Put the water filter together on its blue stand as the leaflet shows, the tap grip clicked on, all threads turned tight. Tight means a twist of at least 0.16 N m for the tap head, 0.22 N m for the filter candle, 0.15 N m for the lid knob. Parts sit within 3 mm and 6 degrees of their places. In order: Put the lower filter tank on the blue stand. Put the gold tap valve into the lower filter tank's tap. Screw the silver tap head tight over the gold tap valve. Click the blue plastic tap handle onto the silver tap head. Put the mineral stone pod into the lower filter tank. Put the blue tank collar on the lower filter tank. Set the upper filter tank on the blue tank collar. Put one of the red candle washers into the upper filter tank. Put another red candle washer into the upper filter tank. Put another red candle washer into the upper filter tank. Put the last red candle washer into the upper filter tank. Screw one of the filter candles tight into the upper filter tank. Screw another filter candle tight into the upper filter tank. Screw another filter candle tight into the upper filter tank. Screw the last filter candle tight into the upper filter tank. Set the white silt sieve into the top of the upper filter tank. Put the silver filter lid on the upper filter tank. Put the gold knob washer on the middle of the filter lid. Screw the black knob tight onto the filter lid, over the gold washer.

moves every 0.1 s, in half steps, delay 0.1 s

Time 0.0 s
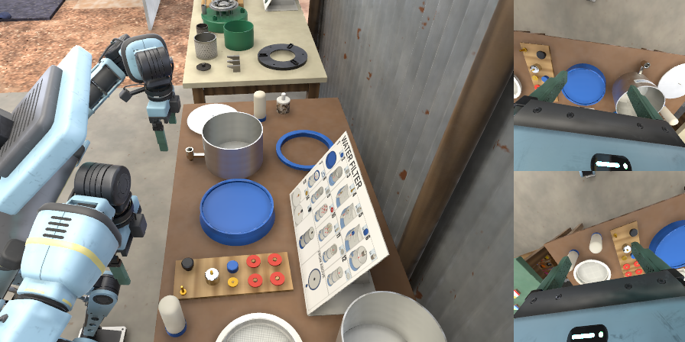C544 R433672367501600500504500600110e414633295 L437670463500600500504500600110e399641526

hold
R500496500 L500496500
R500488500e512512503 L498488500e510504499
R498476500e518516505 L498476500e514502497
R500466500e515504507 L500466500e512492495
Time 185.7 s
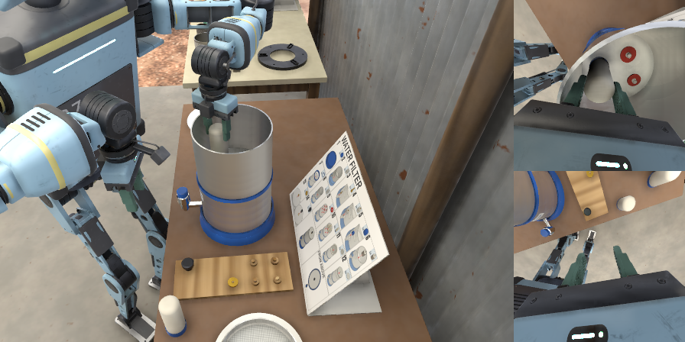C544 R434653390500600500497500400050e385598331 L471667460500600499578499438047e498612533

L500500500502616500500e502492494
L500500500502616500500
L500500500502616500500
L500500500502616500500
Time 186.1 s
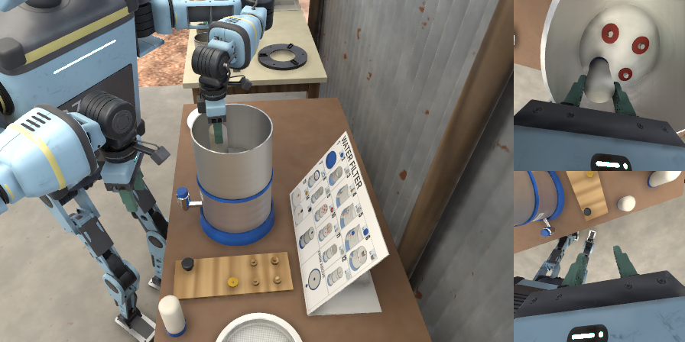C544 R434653390500600500497500400050e385598331 L471667460500600499503499400047e498611533

L500500500502616500500e502490494
L500500500502614500500
L500500500502616500500
L500500500502616498500
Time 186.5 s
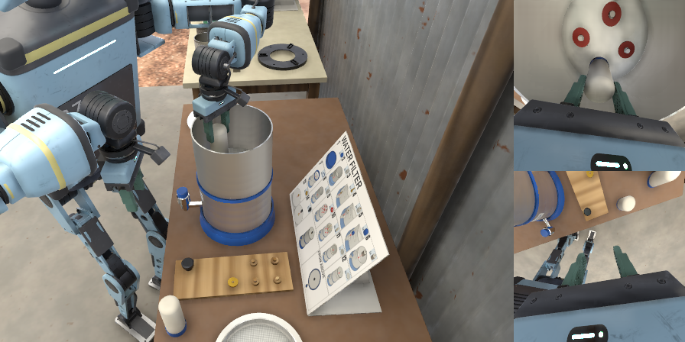C544 R434653390500600500497500400050e385598331 L471667460499600499426499433047e499610533

L500500500502614498500e502492496
L500500500502598498500
L500500500502554498500
hold
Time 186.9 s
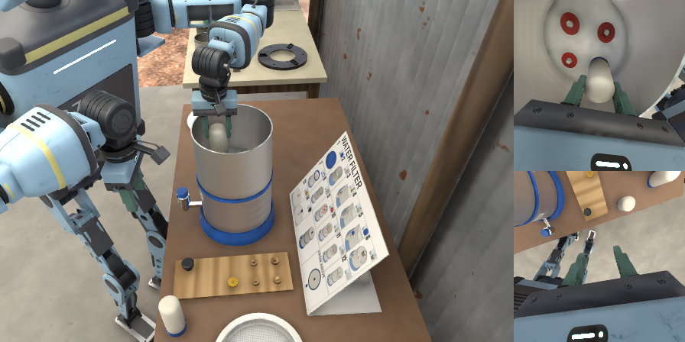C544 R434653390500600500497500400050e385598331 L471668460499600500400499502047e499609532

hold
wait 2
L500500500502500498510
L500500500502500498508
hold
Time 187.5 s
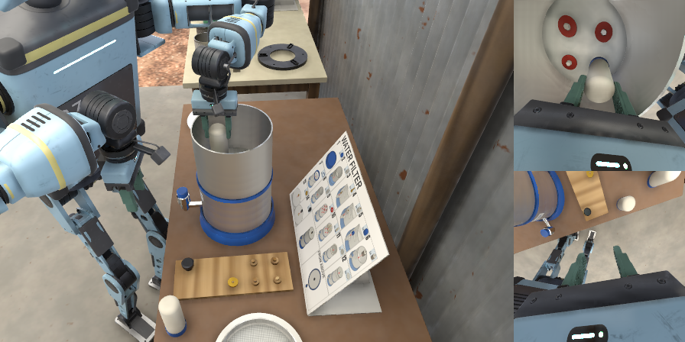C544 R435653390500600500497500400050e385598331 L471668460499600500400499505051e499609532

hold
L502500500500484500500
L502500500500442500500
L500500500500408500500
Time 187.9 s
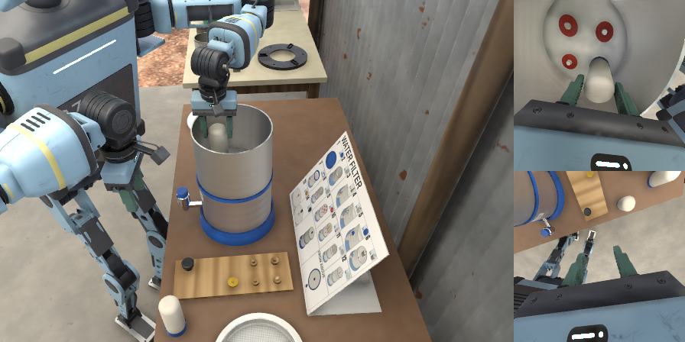C544 R434653390500600500497500400050e385598331 L471668460500600500400500500055e499609532

L500500500500398498500e500500502
L500500500500396498500
L500500500500394500500
L500502500500410500500
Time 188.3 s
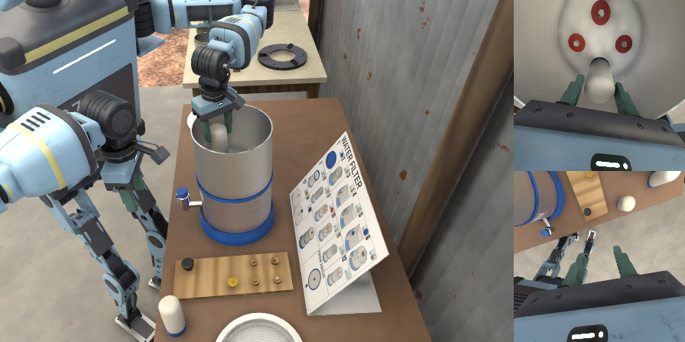C544 R434653390500600500497500400050e385597331 L471667459500600500425500433055e499609532

L500500500500452500500
L500498500500486500460
L500500500500498500460
L500500500500500500460
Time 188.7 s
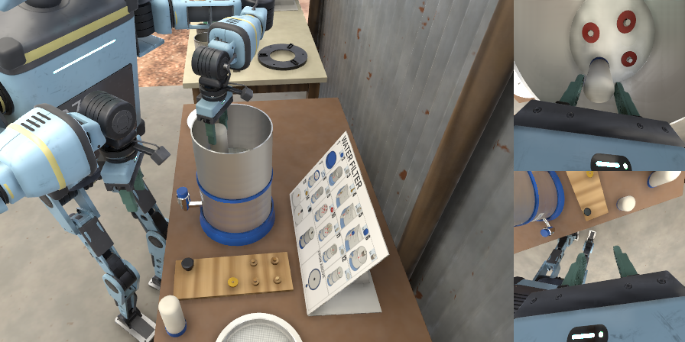C544 R434653390500600500497500400050e385598331 L471667459500600500459500409055e499611532

L500500500500502500490
L500500500500510500490
L500500500500532500490e500492500
L500502500500552500500
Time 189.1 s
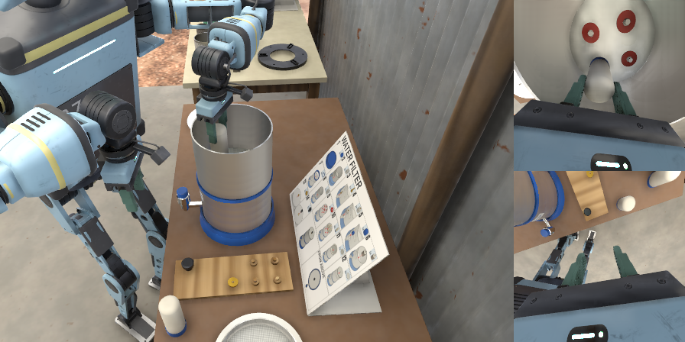C544 R434653390500600500497500400050e385598331 L471667460500600500457500410047e499611532

L500508500500560500500
L500510500500560500500
L500512500500558500500
L500512500500554500500
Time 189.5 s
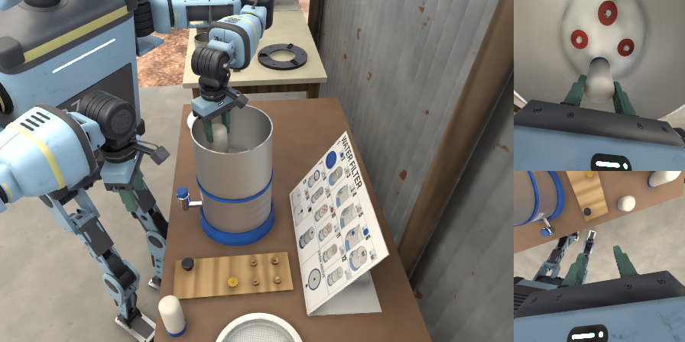C544 R434653390500600500497500400050e385597331 L471667460500600500424500435047e499610532

L500512500500546500500
L500512500500532500500
L500512500500516500500
hold
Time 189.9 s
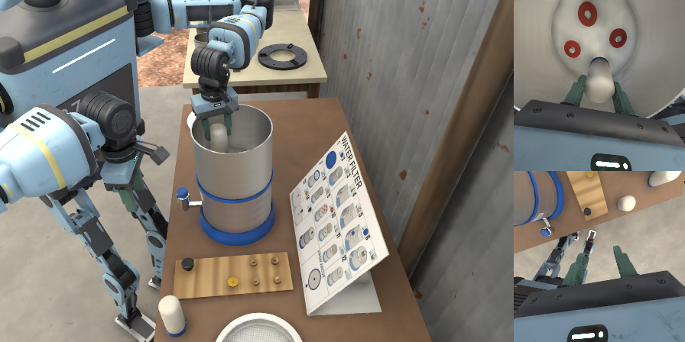C544 R434653390500600500497500400050e385598331 L471668459500600500408500462047e499610532

hold
L500506500
L500502500500502500500
L500500500
L500500500500500500510
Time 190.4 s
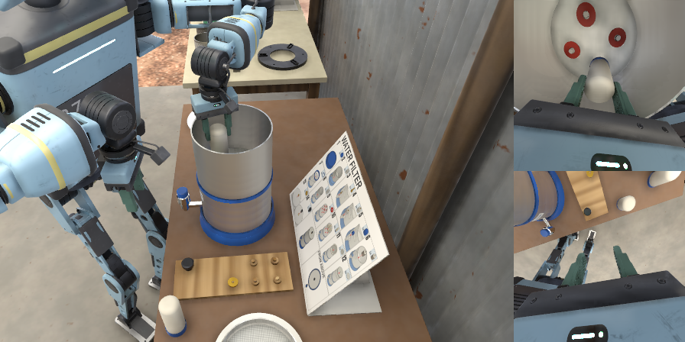C544 R434653390500600500497500400050e385598331 L471668459500600500406500465047e499610532

L500500500500500500508
hold
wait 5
L500502502
L500504502
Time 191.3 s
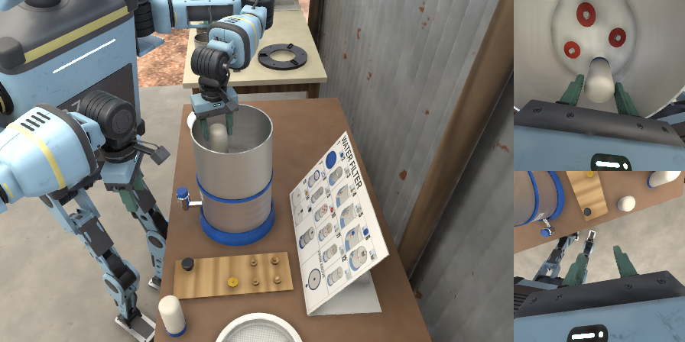C544 R434653390500600500497500400050e385597331 L471667459500600500406500465055e499610532

L500502500
hold
hold
L500476500e502480500
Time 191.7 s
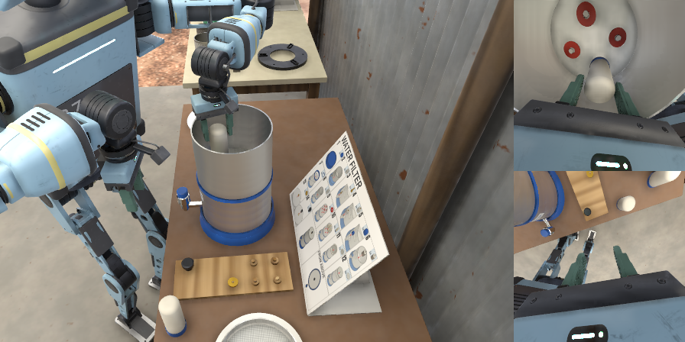C544 R434653390500600500497500400050e385597331 L471668460500600500406500465055e499610532

L500446500
L502418500500498500500
L506402500500494500500
L524412502500476500500
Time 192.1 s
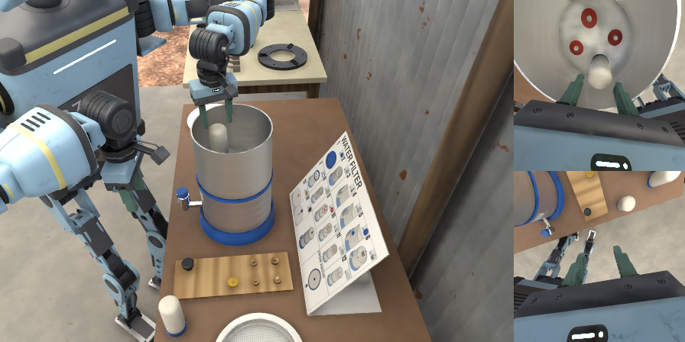C544 R434653390500600500497500400050e385598331 L471654460500600500407500464055e499604532

L544436503500456502500
L558460504500444502500e493478519
L564474503500438500500e493482517
L566478503500436498500
